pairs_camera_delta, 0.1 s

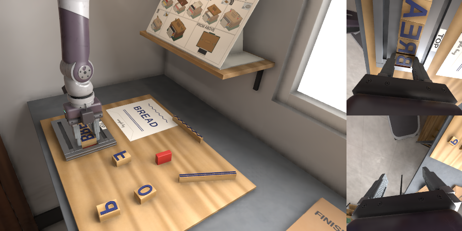R -227 142 174, -7 84 54, 40 -47 78, 94. L -264 68 740, -7 84 53, 83 -25 50, 45. Base. Camera 514, 6 -84 -54

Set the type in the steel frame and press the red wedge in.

R: position x=+0 y=+0 z=+0 rotation rx=+0.0 ry=+0.0 rz=+0.0 | L: position x=-1 y=-1 z=+2 grip=-12 | base forward=+0 left=+0 turn_left=+0.0
